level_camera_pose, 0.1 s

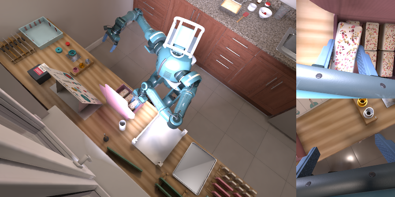R -169 1085 983, -46 83 -32, -57 0 82, 110. L 61 1210 548, -35 89 -29, -65 -1 76, 43. Base. Camera 1357, 12 89 44, 99 -14 0
R458771496454583468443500582110 L515803387465589471435499576043 B500500500

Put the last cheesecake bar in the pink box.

L515803387465589471435499576040 B496488509
